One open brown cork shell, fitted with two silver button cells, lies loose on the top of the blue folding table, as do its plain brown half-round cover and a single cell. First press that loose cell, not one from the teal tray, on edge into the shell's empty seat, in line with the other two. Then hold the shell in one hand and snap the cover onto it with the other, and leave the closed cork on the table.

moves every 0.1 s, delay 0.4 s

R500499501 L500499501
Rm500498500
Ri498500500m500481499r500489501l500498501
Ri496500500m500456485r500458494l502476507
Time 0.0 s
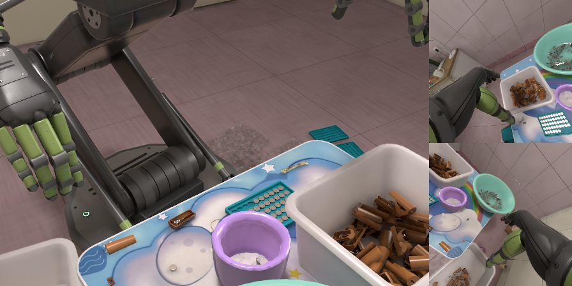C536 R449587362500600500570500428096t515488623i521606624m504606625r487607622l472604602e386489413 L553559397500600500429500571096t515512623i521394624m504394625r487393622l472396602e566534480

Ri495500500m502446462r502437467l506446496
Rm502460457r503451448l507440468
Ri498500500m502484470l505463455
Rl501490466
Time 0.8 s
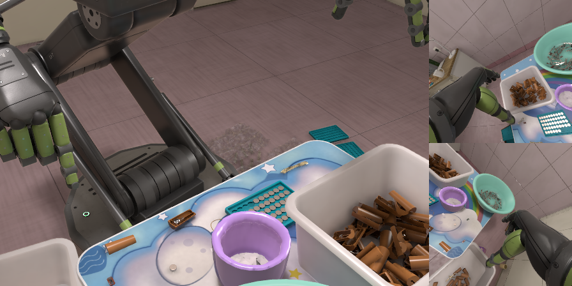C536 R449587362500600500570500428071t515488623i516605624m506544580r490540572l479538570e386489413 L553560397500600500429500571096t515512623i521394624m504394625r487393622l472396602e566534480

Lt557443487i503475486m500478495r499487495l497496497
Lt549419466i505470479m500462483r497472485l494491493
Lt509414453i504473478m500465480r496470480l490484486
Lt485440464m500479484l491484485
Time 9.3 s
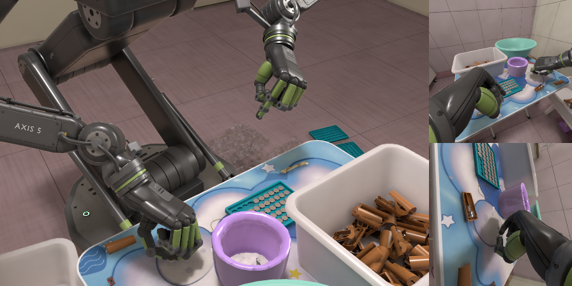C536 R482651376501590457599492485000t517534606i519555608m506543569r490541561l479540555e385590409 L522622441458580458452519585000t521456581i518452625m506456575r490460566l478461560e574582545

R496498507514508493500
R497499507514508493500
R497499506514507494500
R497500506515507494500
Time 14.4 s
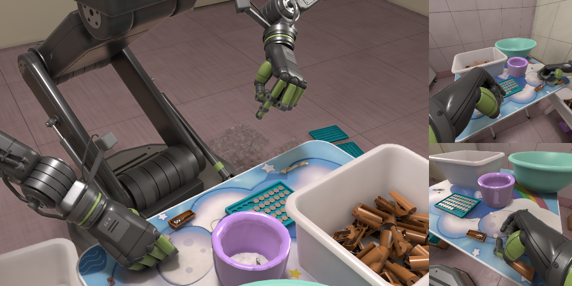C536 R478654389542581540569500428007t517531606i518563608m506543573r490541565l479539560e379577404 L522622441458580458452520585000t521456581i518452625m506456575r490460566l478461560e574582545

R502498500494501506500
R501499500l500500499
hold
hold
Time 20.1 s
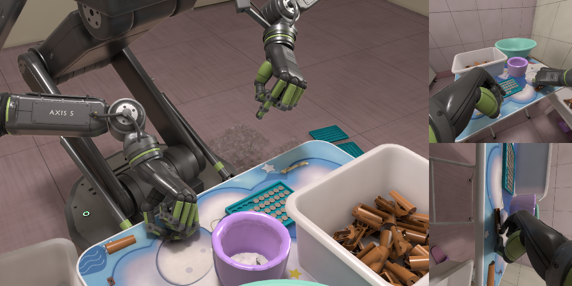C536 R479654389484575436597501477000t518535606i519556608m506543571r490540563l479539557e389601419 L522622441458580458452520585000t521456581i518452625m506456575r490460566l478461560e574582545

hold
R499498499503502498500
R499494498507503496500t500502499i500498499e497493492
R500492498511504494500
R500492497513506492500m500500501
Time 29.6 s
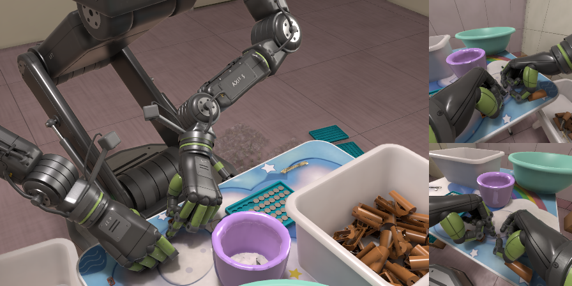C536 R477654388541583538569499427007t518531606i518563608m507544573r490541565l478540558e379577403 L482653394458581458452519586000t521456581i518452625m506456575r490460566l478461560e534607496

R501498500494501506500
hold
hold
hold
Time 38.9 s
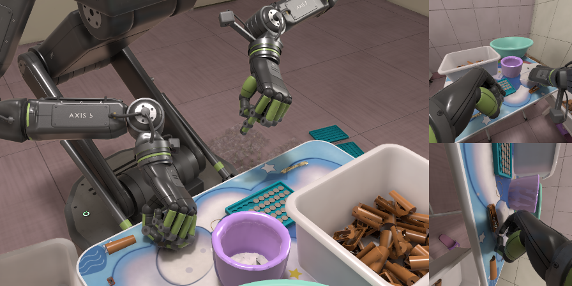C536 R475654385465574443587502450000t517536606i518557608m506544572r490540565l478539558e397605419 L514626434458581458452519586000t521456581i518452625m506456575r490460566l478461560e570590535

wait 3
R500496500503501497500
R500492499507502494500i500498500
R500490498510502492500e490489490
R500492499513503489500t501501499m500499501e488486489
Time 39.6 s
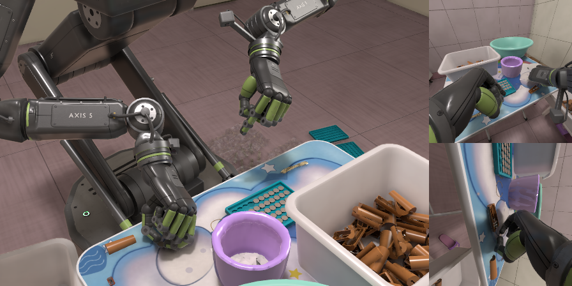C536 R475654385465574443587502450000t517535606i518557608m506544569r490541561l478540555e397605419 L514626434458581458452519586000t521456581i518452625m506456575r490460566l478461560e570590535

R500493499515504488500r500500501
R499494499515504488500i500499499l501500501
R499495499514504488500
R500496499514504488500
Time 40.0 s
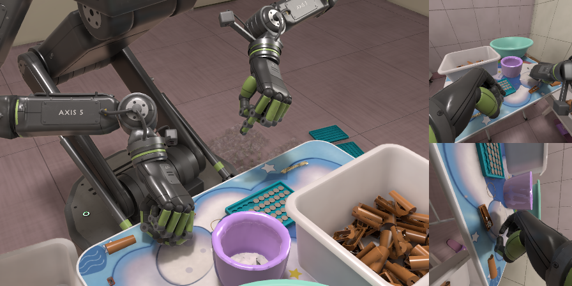C536 R475652386472584453585500448000t517536606i518557608m506544569r490541561l478540555e394603417 L514626434458580458452519586000t521456581i518452625m506456575r490460566l478461560e570590535

R500496500515504488500
R500497500515503488500
R500498499514503488500
R499499499514504488500
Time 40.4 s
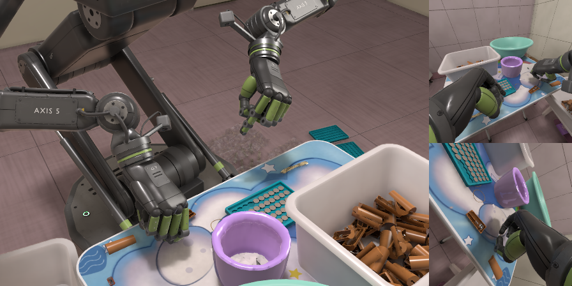C536 R476650386486596474582496443000t518535606i518557608m507543569r490541562l479540556e388596413 L514626434458581458452519586000t521456581i518452625m506456575r490460566l478461560e570590535

R499500500514504489500
R500501500514504489500
R499502500515504488500
R499502500515503488500
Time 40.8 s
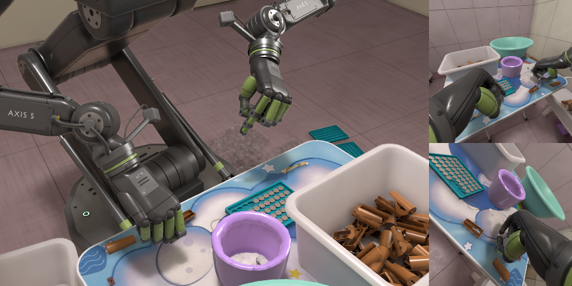C536 R477649387504600497578495438000t518535606i518557608m507543569r490541562l479540556e382590411 L514626434458581458452519586000t521456581i518452625m506456575r490460566l478461560e570590535

R500503500514503488500
R500504500514503488500
R499505501515503488500
R500504500513503489500
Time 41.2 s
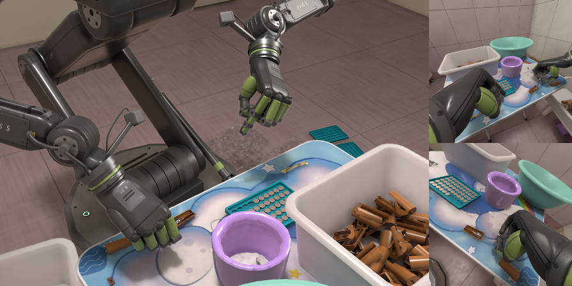C536 R477650388522596518573496432000t518535606i518557608m507543569r490541562l479540556e378584410 L514626434458581458452519586000t521456581i518452625m506456575r490460566l478461560e570590535

R500502499508502494500
R500500499503501498500
hold
hold
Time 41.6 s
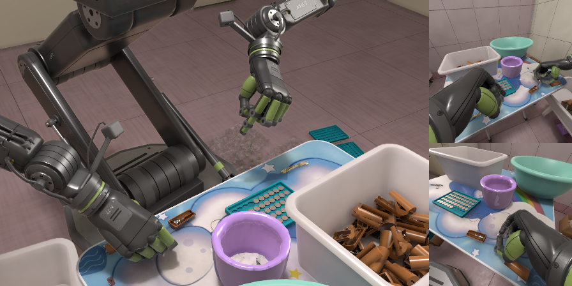C536 R477652389539584537570499428000t518535606i518557608m507543569r490541562l479540556e377577405 L514626434458581458452519586000t521456581i518452625m506456575r490460566l478461560e570590535

hold
hold
R501501501
R501504501
R501504501
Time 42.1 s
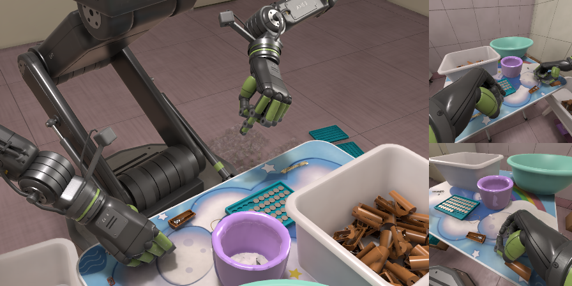C536 R477652388543581540568499427000t518535606i518557608m507543569r490541562l479540556e379574401 L514626434458581458452519586000t521456581i518452625m506456575r490460566l478461560e570590535

R501502500
R500501500
R499501500
hold
hold
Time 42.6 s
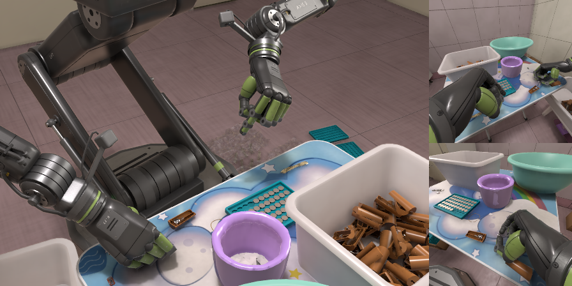C536 R477653388543581540568499427000t518535606i518557608m507543569r490541562l479540556e379575402 L514626434458581458452519586000t521456581i518452625m506456575r490460566l478461560e570590535

hold
Rt500501500
Rt500501500i500499500
Rt500498500i500502500
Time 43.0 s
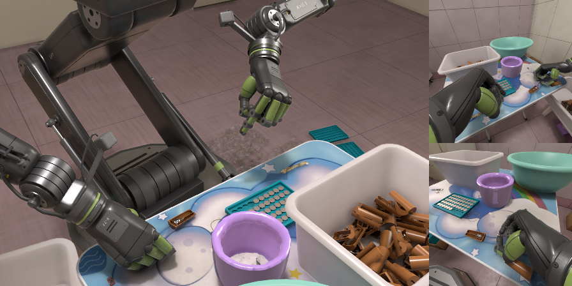C536 R477654388543581540568500427000t518535606i518557608m507543569r490541562l479540556e380574401 L514626434458581458452519586000t521456581i518452625m506456575r490460566l478461560e570590535

Rt500495500i499505500
hold
Rt500498500i500504500m500500502r500500502l500500501
Ri500502500l500500502
Rm500500502r500500502l500499502
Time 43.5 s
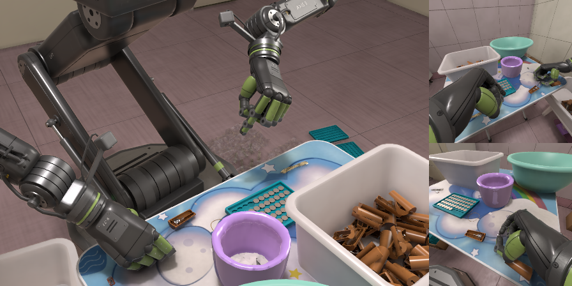C536 R477654388543581540568499427000t518535606i518557608m507543569r490541562l479540556e379574401 L514626434458581458452519586000t521456581i518452625m506456575r490460566l478461560e570590535

R503499502498499502500m500500503r500500502
R503498502494500507500l500500501
R501498501491501510500l500500501
R501498500489501512500r500500501
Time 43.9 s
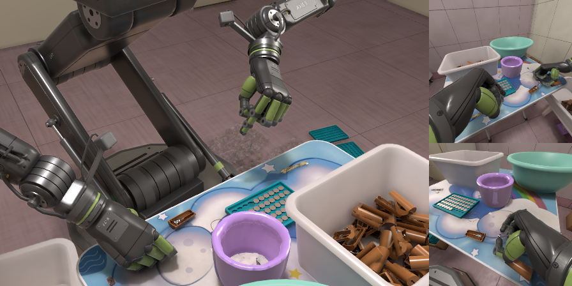C536 R477654388543581540568499427007t518531606i518563608m507543571r490541564l479540558e379574401 L514626434458581458452519586000t521456581i518452625m506456575r490460566l478461560e570590535

R503497501489500511500
R502498500493500507500
hold
hold
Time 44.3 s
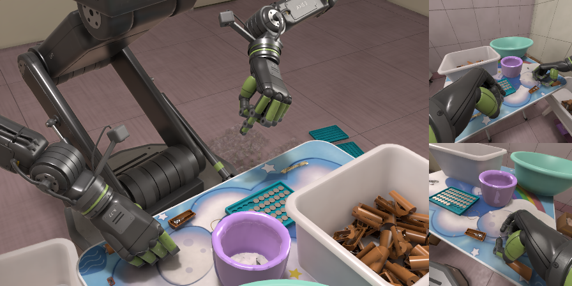C536 R477654388534588532569500427006t518531606i518563608m507543574r490541565l478539559e378581408 L514626434458581458452519586000t521456581i518452625m506456575r490460566l478461560e570590535

hold
R500501500500503500500
R499502500500506500500t499505500i500495500
R499502500500505500500
Rt500504500i501495500
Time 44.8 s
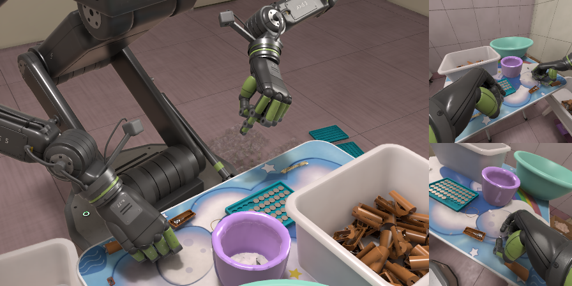C536 R478654388526593524569500427007t518531606i518563608m507543574r490541566l478539559e378586412 L514626434458581458452519586000t521456581i518452625m506456575r490460566l478461560e570590535

Ri501495500
R500499500t500497500i500499499
Rt500499499i500498498m500500499r500500499l501500499
Rt500502498i500498498m500500497r500500497l501500497
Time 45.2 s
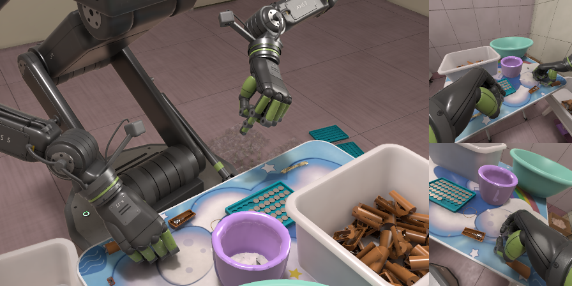C536 R477655388528593523564500423001t517535606i518560608m507543574r490541566l478539559e378589415 L514626434458581458452519586000t521456581i518452625m506456575r490460566l478461560e570590535

Ri501496499
Rm500500497r500500497l501500497
Rt501503499m500500497r500500497
Ri500496498m500500497l500500498
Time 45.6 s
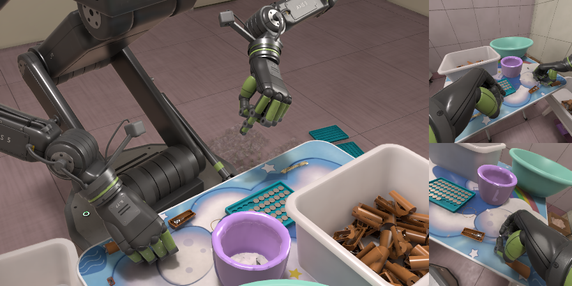C536 R477655388528593523564500423001t517534606i519557607m507543574r490541566l478539559e378589415 L514626434458581458452519586000t521456581i518452625m506456575r490460566l478461560e570590535

Rm500500497r500500497l500500498
Rm500500497l500501498
L500500499
R500497501t500503499m500501498r500501499l500501499 L494505493
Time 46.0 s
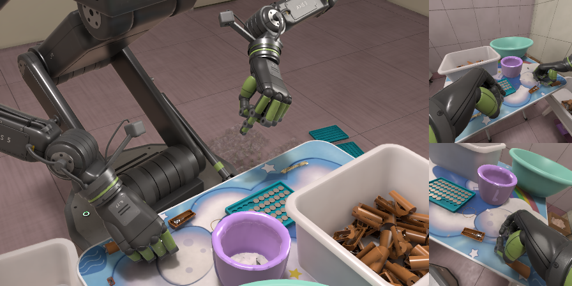C536 R477655388528593523564500423000t518535606i519556608m507543570r490540562l479539556e378589415 L514626434458581458452519586000t521456581i518452625m506456575r490460566l478461560e570590535

R501494501m500501500 L487510486
R502491502500499500500r500501500 L480514479
R502489504500498500500t500502499m500500501l500500501 L476518474e480520470
R503490508500498500500m500500501 L473520471e476520467
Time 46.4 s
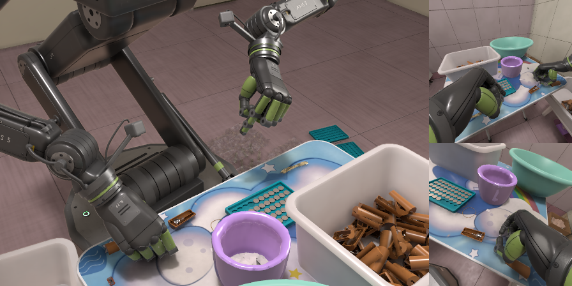C536 R477655388528593523564500423000t518535606i519556608m507543566r490540559l479540553e378589415 L514626434458581458452519586000t521456581i518452625m506456575r490460566l478461560e570590535

R505491511500498500500m500500501r500500501 L472521470e473519468
R507493513500498500500m500500501 L472522472e471517471
R507496514500498500500 L474521474e472514474
R506499512m500500501l501500501 L479518477e475511478
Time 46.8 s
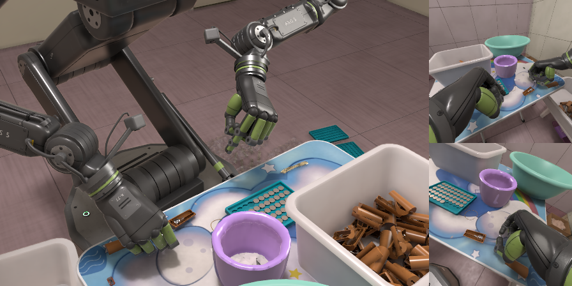C536 R478651389527593523565499424001t518535606i519556608m507544566r490541559l478541553e377587414 L506633425458581458452519586000t521456581i518452625m506456575r490460566l478461560e563597525

R506501511500499500500i501497498 L483516482e478509483
R505501509500498500500 L488514487e482507488
R504501507t499502500 L492512492e487505492
L496506496
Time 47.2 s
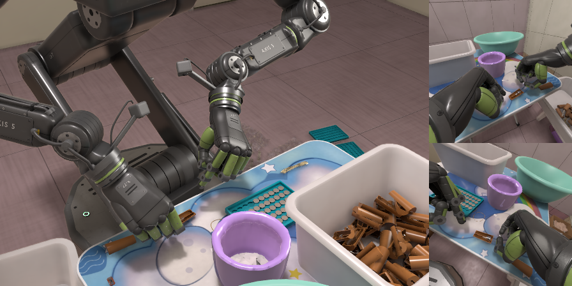C536 R480649394527593524567499426001t518535606i519556608m507544567r490541560l478541554e378588415 L494642412458581458452519586000t521456581i518452625m506456575r490460566l478461560e551605512

hold
L501499500
hold
hold
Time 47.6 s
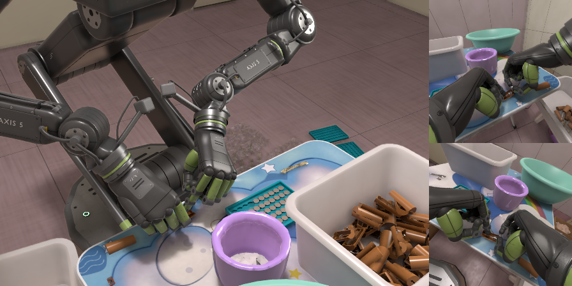C536 R482649398526593524569499427001t518534606i519556608m507544567r490541560l479541554e379591416 L488649406458581458452519586000t521456581i518452625m506456575r490460566l478461560e543608506

L499501499
L498503498
L498505498
L500506500
L501508501
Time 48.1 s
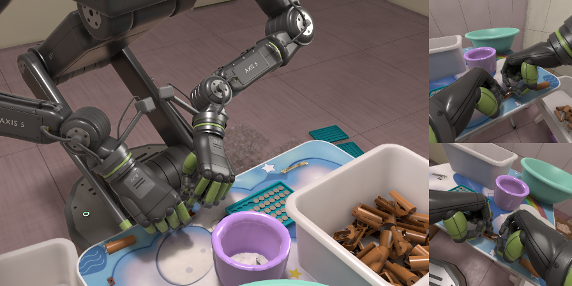C536 R482650398526593524569499427001t517534607i519556608m507544567r490541560l479541554e379591417 L487650405458581458452519586000t521456581i518452625m506456575r490460566l478461560e543608506

L501510501
L501513501501499500500
L501515502
L502515504
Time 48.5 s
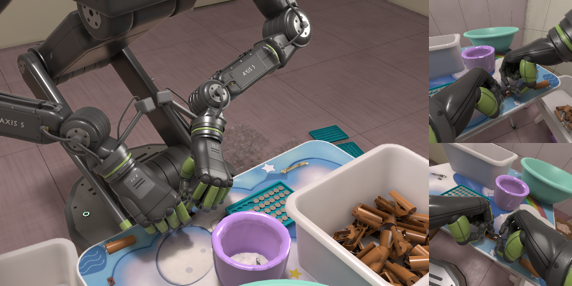C536 R482650398526593524569499427001t517534607i519556608m507544567r490541560l479541554e379591417 L487652405458580458452519586000t521456581i518452625m506456575r490460566l478461560e541609506

L503515505
L503515505i499498501
hold
Li498497501
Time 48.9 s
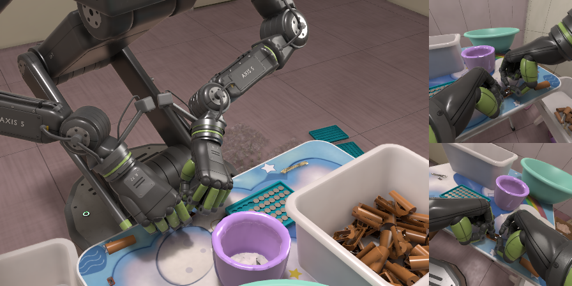C536 R482649398527593524569499427001t517534607i519556608m507544567r490541560l479541554e379591417 L487652404457579457452521585000t521456581i518454624m506456575r490460566l478461560e540609506

Li498496501
hold
L503516505i498495501
L504515506i498496501
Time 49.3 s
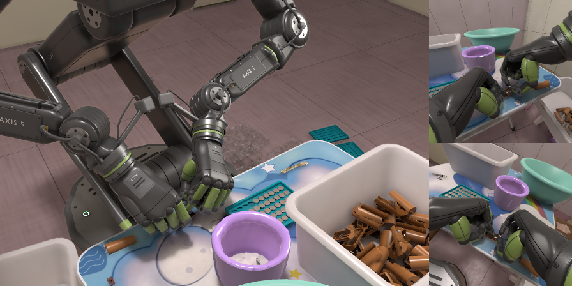C536 R482649398527593524569499427001t517534607i519556608m507544567r490541560l479541554e379591417 L487652404457579456452521585000t521456581i518454624m506456575r490460566l478461560e540609507

Li498495501
hold
Li498495502
Rt501502499i500497499r500500501
Li498494502
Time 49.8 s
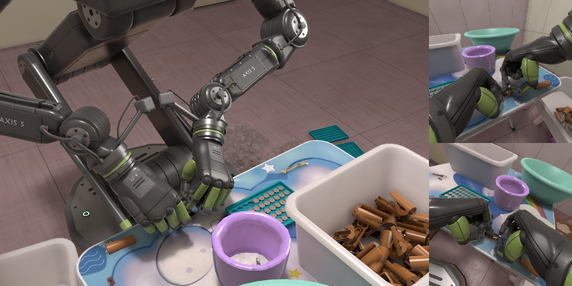C536 R482649398527593524569499427001t517534607i519556608m507544567r490541560l479541554e379591417 L487652405457579456452521585000t521456580i518454624m506456575r490460566l478461560e541609507

L504516505i498496501
L505516505
Li498495501
Li498494502
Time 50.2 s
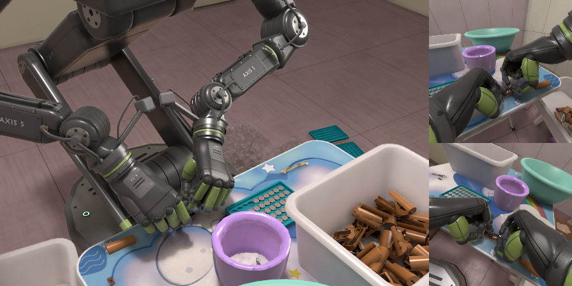C536 R482649398527593524569499427001t517534607i519556608m507544567r490541560l479541555e379591417 L487652405457579456452521585000t521456581i517453624m506456575r490460566l478461560e541609507

Li498493502
hold
R501500501
R505500504
R508500506 Li498493502
R508501506
